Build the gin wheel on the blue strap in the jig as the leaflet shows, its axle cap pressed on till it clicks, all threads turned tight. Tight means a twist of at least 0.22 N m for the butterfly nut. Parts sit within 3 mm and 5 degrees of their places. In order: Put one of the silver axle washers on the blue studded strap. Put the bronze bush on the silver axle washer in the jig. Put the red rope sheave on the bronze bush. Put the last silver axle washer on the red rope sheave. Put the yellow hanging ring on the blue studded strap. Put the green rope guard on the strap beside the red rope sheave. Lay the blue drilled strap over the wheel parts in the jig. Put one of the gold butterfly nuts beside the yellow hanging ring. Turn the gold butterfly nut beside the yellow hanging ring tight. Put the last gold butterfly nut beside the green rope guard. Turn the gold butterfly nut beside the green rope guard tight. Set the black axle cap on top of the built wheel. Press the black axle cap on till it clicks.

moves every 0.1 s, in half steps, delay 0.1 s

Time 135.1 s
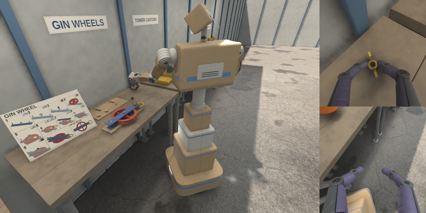C531 R632637662505584554600500491043t500469646i500529646e661620586 L419669637489579560598500518020t500519646i500482647e480611562

Lt500484493i500522490
Lt500484493i500522490
Lt500484493i500522490
hold
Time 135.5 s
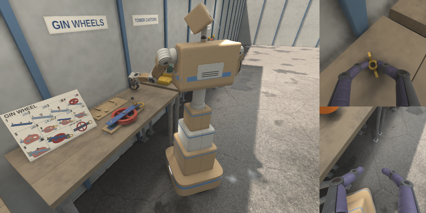C531 R632637662505584554600500491043t500469646i500529646e661620586 L419669637489579560598500518017t500517645i500484646e480611562

hold
L501474497t500485494
L500448496
L501414497t500487495i500519492
L500394496t500489496i500517494
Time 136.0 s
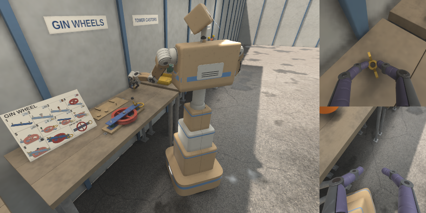C531 R632637662505584554600500491043t500469646i500529646e662620586 L419665637489579560598500518016t500517645i500484646e481612562

L495394487500498500500t500487495i500519492
L487410473500494500500t500485494i500521491
L471436451500482500500t500484494i500522490
L460466430500468500500
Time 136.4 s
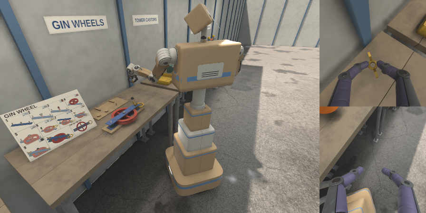C531 R632637662505584554600500491043t500469646i500529646e662620586 L418645634488579560598500520017t500517645i500484646e482611564

L448484407500460500500i500523490
L442492396500456500500
L438494392500456500500
L438494392500454500500
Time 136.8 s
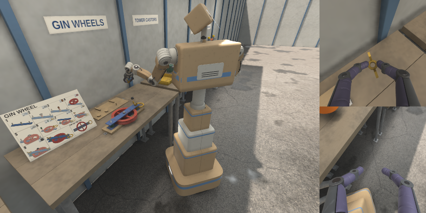C531 R632637661505584554600500491043t500469646i500529646e662620585 L408641617473579555590500544016t500517646i500484646e482616557

L438494392500454500500
L440496393500454500500
L439494393498454501500t500487495i500519492
L438494392498452501500t500489495i500517493
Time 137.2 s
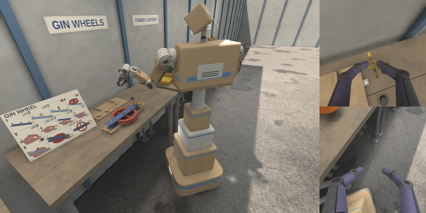C531 R632637661505584554600500491043t500469646i500529646e661620586 L394641595457579544571499571016t500517646i500484646e477621547

L438494392500452500500t500487495i500519492
L439494393500454500500t500492497i500512496
L439494393498454501500t500494498i500510497
L444494400498456501500t500493497i500511496
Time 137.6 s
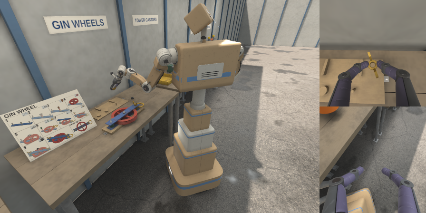C531 R632637661505584554600500491043t500469646i500529646e661620586 L381640572445579528544499590017t500517646i500484646e469622536

L454494420500464500500t500491497i500514495
L467494440500472500500t500489496i500516494
L484496467498484501500t500487495i500519492
L497496488t500492497i500511496
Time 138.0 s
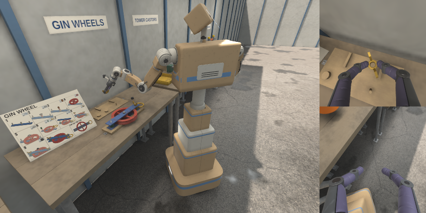C531 R632637661505584554600500491043t500469646i500529646e661620586 L370640555440579512519499598017t500517646i500484646e462619529

Lt500493498i500510497
Li500510496
hold
Lt500493497
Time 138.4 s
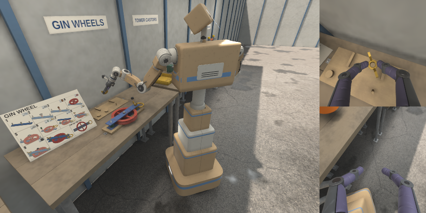C531 R632637661505584554600500491043t500469646i500529646e661620586 L370640554440579510516500599018t500518646i500483646e461619528

hold
L503496501
hold
hold
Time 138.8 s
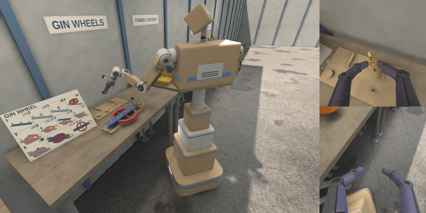C531 R632637661505584554600500491043t500469646i500529646e661620586 L370640554440579510517500599018t500518646i500483646e461619528

hold
B500499503
B501496513
B502492529
B503487544
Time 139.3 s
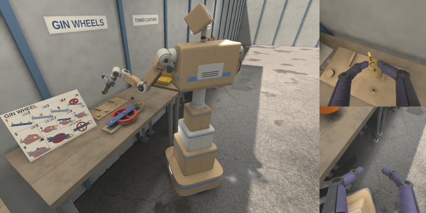C531 R631637662504584554600500492043t500469646i500529646e661620587 L370640552440579509515500599018t500518646i500483646e462619526

B504484557
B505481567
B506479575
B506478578
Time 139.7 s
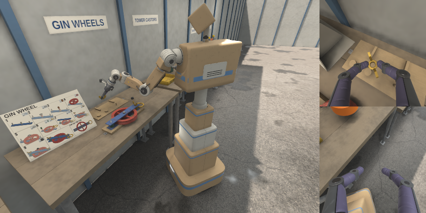C531 R615637673496584554600500507043t500469646i500529646e656620603 L374640524439579500500500600018t500518646i500483646e468619513

B505478577
B505480571
B505481566
B504484556
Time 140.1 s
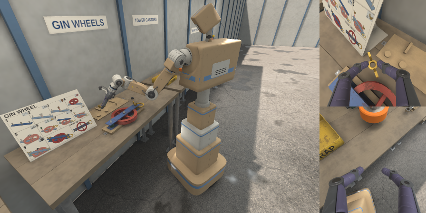C531 R591637684485584552596500528043t500469646i500529646e646620624 L387640487440579487479500598018t500518646i500483646e482619496

B503488542
B502493525
B501497511
hold
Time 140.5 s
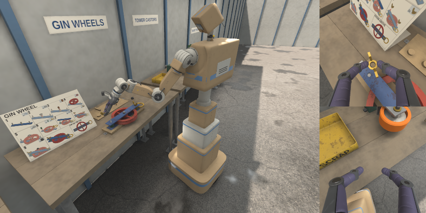C531 R576637688478584550592500540043t500469646i500529646e638620635 L398640467442579480467500594018t500518646i500483646e491619488

hold
hold
hold
L504512502
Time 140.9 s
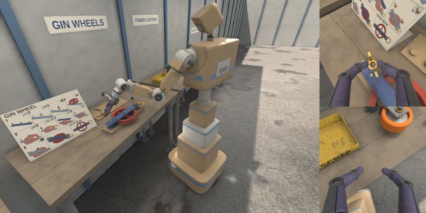C531 R575637688478584550591500541043t500469646i500529646e637620636 L398640466442579479466500594018t500518646i500483646e491619487

L504528502
L502538502
L502534502
L504522502
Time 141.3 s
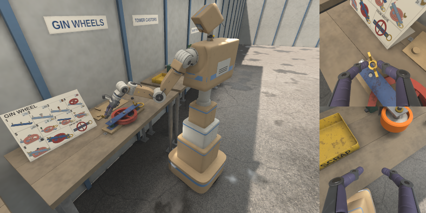C531 R575637688478584550591500541043t500469646i500529646e637620636 L398646466443579479466500594018t500518646i500483646e492620491

hold
hold
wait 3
L502496496
hold
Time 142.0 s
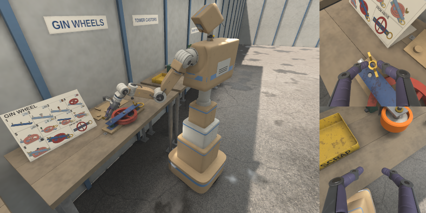C531 R575637688478584550591500541043t500469646i500529646e638620636 L398648466442579479466500594018t500518646i500483646e493621493

hold
hold
L518498500
L530500502
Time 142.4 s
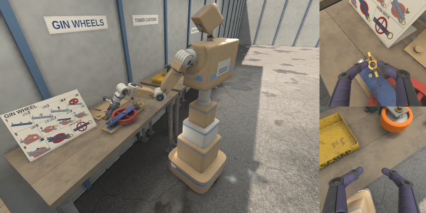C531 R575637688478584550591500541043t500469646i500529646e638620636 L399648466442579479466500594018t500518646i500483646e493621493

L534502500502500502500
L528502499
L520504500
L510504501
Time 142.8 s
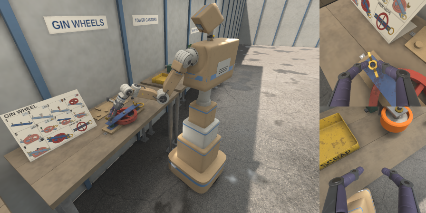C531 R575637688478584550591500541043t500469646i500529646e638620636 L405649466442579480466499594018t500518646i500483646e498624493

L504506500
L504508498
L502508498
L502508500
